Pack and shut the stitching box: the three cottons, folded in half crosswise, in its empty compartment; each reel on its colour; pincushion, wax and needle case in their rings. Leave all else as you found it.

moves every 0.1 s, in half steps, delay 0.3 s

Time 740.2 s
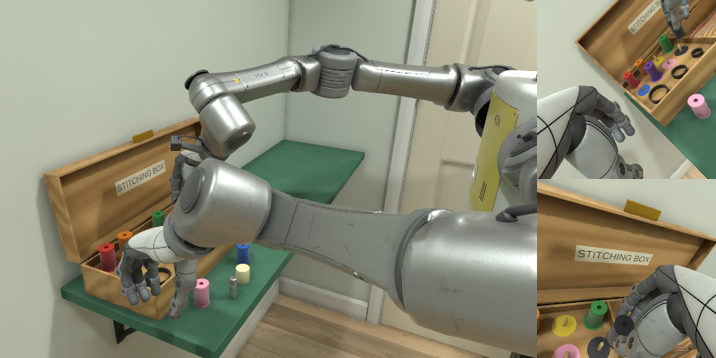C523 R453595433479598494455495589020t516533634i525570635m507569635r489565631e534532476 L462596361490599500579508440038t514476634i525423635m507422635r489421632e547529283

R503498502t500510497
Rt500510498m500497500
Rt500510498
R502502501t500510497
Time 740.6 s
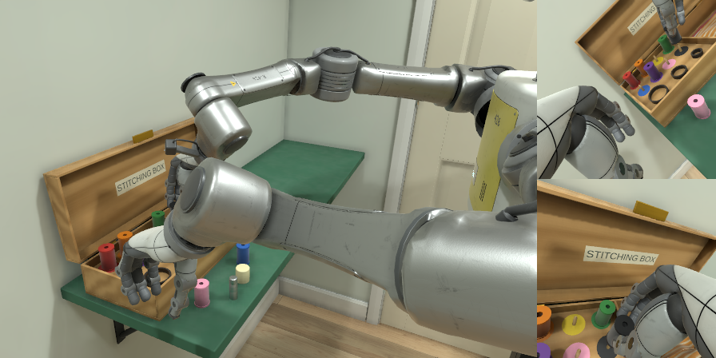C523 R452595432478597494455495589020t516533634i525570635m507569635r489565631e534532475 L462596362490599500579508440038t514476634i525423635m507422635r489421632e547529283

R502504501t500510497m500497499
R502506501t500510497
R502508501t500510497
R503508500t500510498
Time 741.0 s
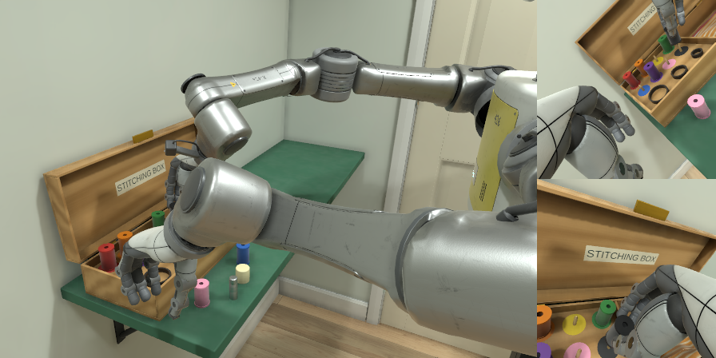C523 R452596432478597494455495589020t516533634i525570635m507569635r489565631e534533474 L462596361490599500579508440038t514476634i525423635m507422635r489421632e547529283

R503508500t500510498
R504506501t500510497
R503508502t500510497
R503508502t500510497
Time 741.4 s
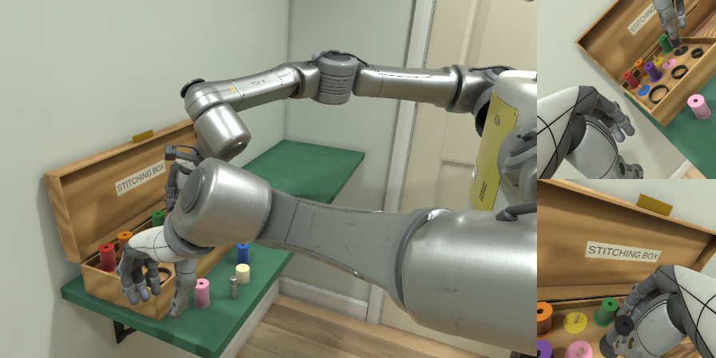C523 R452598431478597494455495589020t516533634i525570635m507569635r489565631e534534474 L462596361490599500579508440038t514476634i525423635m507422635r489421632e547529283

R503508500t500510497
R503506500t500510497
R503506502t500510498
R503508502t500510498
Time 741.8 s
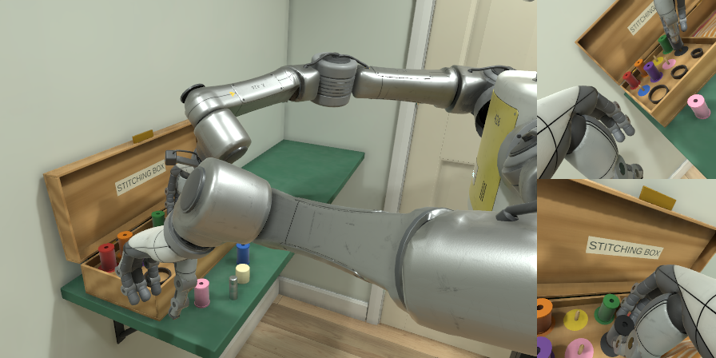C523 R452600431478597494455495589020t516533634i525570635m507569635r489565631e534535474 L462596362490599500579508440038t514476634i525423635m507422635r489421632e547529283

R503508502t500510498
R503508502t500510497
R504508501t500510497
Rt500510497
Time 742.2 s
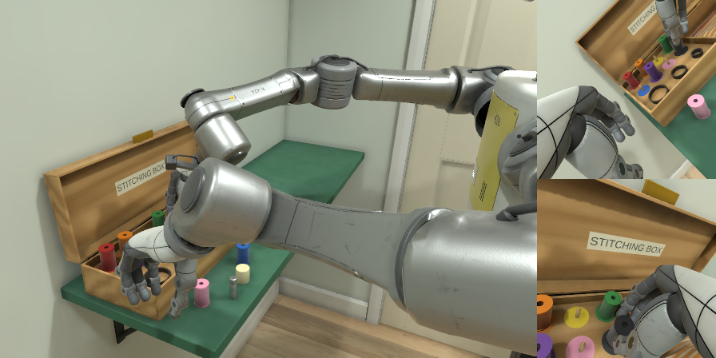C523 R452602431478597494455495589020t516533634i525570635m507569635r489565631e534536473 L462596361490599500579508440038t514476634i525423635m507422635r489421632e547529283

Rt500510497
R502498501t500510497
Rt500510497
Rt500507498i499495499m500498499
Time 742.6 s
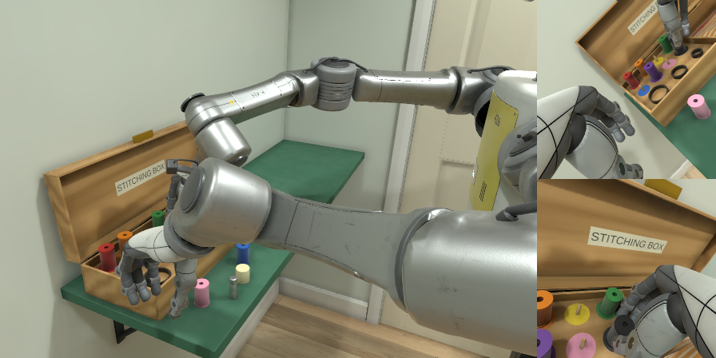C523 R452604431478597494455495589020t516533634i525570635m507569635r489565631e534537473 L462596361490599500579508440038t514476634i525423635m507422635r489421632e547529283

Rt500502500i500498500m500499500
Rt500499500i500501500m500501500
Rr500501500
Ri500501500m500501500r500502500
Rt500499500m500501500
Ri500501500m500502500r500502500
R503496502t499496500i500504500m500505500r500505500
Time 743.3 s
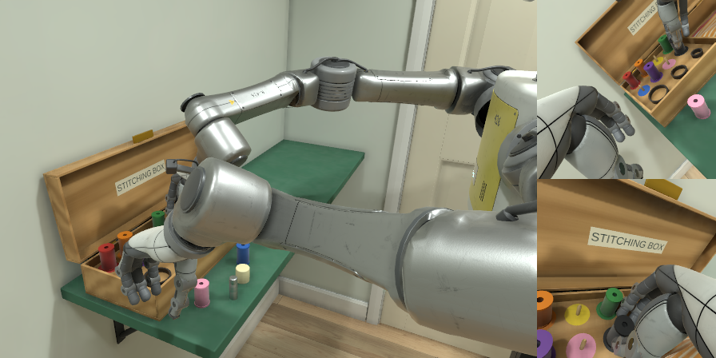C523 R452604431478597494455495589024t515531634i526572636m507571635r489567631e534537473 L462596361490599500579508440038t514476634i525423635m507422635r489421632e547529283

Rt499496500r500508500
Rr500508500
Ri499500500
Rt500499500i499500500
hold
R504496501
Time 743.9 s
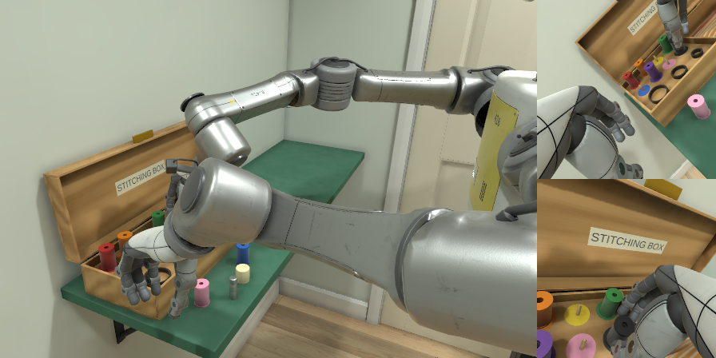C523 R452604431478597494455495589032t515527634i526575636m507575635r489575631e534537473 L462596362490599500579508440038t514476634i525423635m507422635r489421632e547529283

R504492501
R502482501
R502472501
R503464502e500492497
R504460501
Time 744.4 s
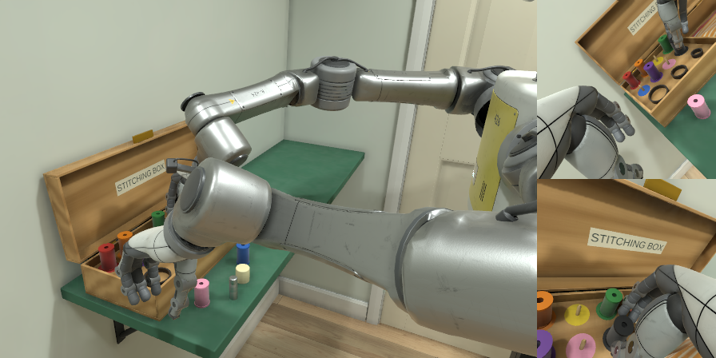C523 R452603431478597494455495589033t515526634i525575635m507575635r489576631e534536473 L462596361490599500579508440038t514476634i525423635m507422635r489421632e547529283

R504472501
hold
hold
hold
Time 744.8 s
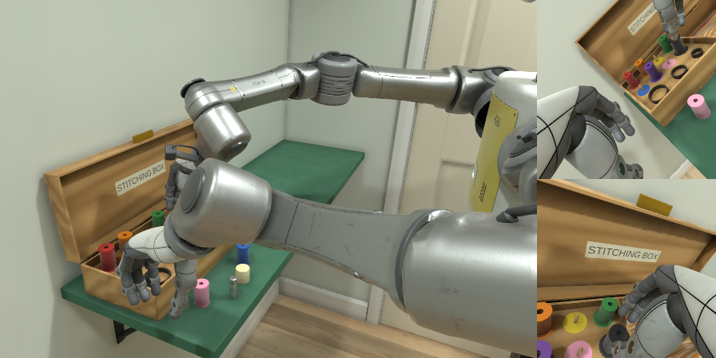C523 R452596431478597494455495589033t515526634i525575635m507575635r489576631e534533474 L462596362490599500579508440038t514476634i525423635m507422635r489421632e547529283

R510492513
R521486526
R531478541
R540474553i500501500m500501500
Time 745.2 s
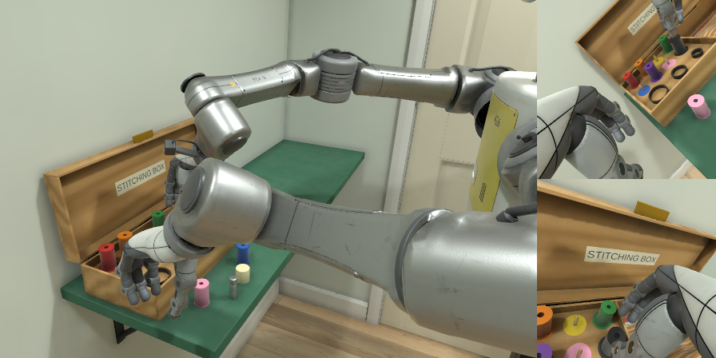C523 R453595432478597494455495589033t515526634i525575635m507575635r489576631e534533476 L462596361490599500579508440038t514476634i525423635m507422635r489421632e547529283

R548476569501496498500
R551482582501494498500t500499500m500501500r500501500 L503498502
R553488588501492498500 L509498512
R552492590502492497500t500498500i500501500m500501500r500501500 L513498523499498502500
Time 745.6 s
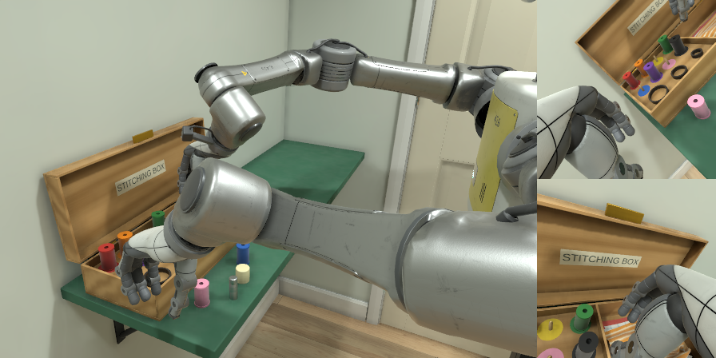C523 R460590443477597494454494588033t515526634i525576636m507576635r489576631e536527491 L462596362490599500579508440038t514476634i525423635m507422635r489421632e547529283

R552492590504492498500e534492594 L519496537499496502500
R553492588504492498500i500501500m500501500r500501500 L525498549500496500500i499499500
R555494590504492498500t500499500i500501500 L531498561500496500500
R552494590504492498500t500499500i500501500m500501500r500501500 L535498570500494500500
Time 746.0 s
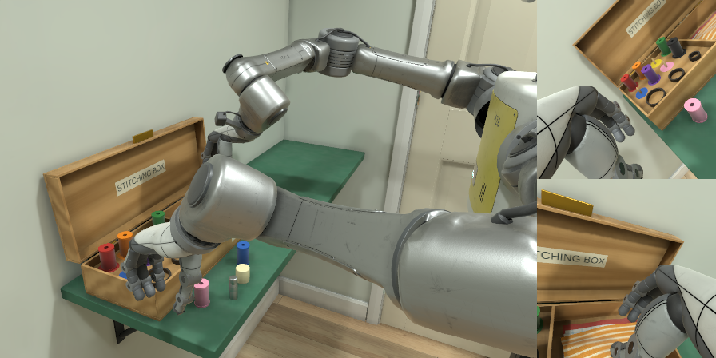C523 R471589461477597494448493585036t514524634i525577636m507577635r489577631e543523513 L464596366489599499580508441038t514476634i525423635m507422635r489421632e546531284

R552494590504490498500i500501500m500501500r500501500 L537498574500494500500
R552494590502490497500t500499500i500501500m500501500r500501500 L537498574500494500500
R552494590502492497500t500499500i500501500m500501500r500501500 L538498572500496500500
R553494588504492498500t500498500i500501500m500501500r500501500 L537498571500496500500t500501500
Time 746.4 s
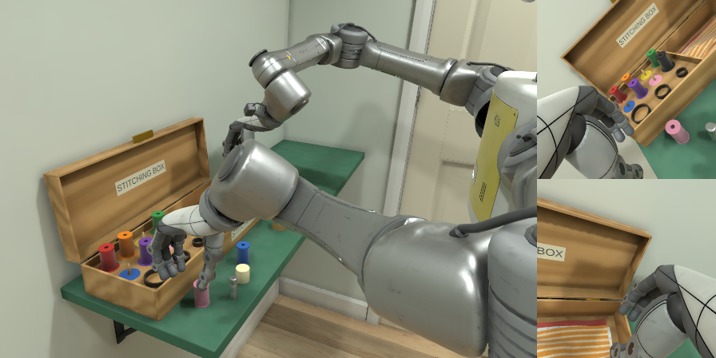C523 R482588480478597496443491581038t514524634i525578636m507578635r488579632e554520532 L471596380489599499583508444038t514476634i524422635m507422635r489421632e539538287

R552494587504492498500i500501500m500501500r500501500 L535498572500496500500
R552492587503492500500i500501500m500501500r500501500 L537498574500496500500
R552494587503492500500t500499500i500501500m500501500r500501500 L535500572498496499500
R553494588503492500500t500499500i500501500m500501500r500501500 L535500572498496499500e441538571
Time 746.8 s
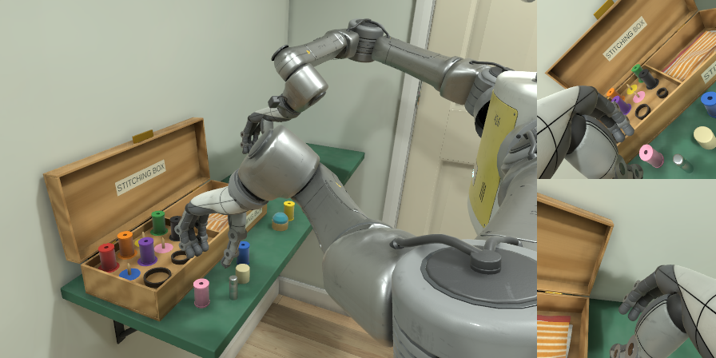C523 R493587499479598497438489577041t514522634i525579636m507579636r488580632e570518548 L478596395489599499585509447039t514477634i524422635m507422635r489421632e528548295

R553494588501490498500i500501500m500501500r500501500 L534500574e444534573
R552494587501490498500t500499500i500501500m500501500r500502500 L534500574500498500500e447528576
R552494587503492500500t500499500i500501500m500501500r500501500 L535500572e451526581
R552494587503492500500t500498500i500501500m500501500r500501500 L534498571500498500500e455528582
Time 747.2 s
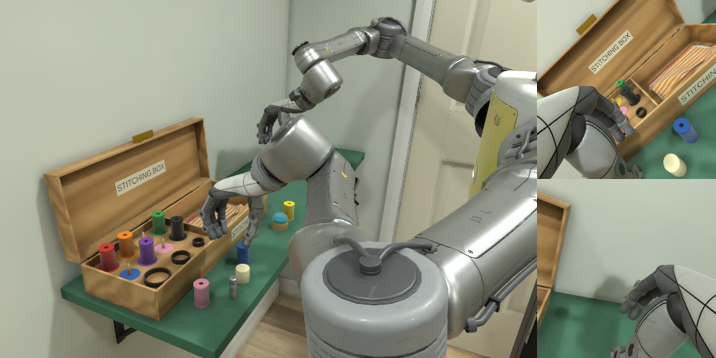C523 R504586518479598497432488573043t514521634i525581636m507581636r488581632e590516561 L485596411490599498586508450039t514477634i524422635m507422635r489421632e516556309

R553492586503492500500i500501500m500501500 L533498573
R551492584503492500500i500501500m500501500r500501500 L533500573501498498500
R544494574503492500500 L534500571
R535494560503494500500 L532498570500498500500
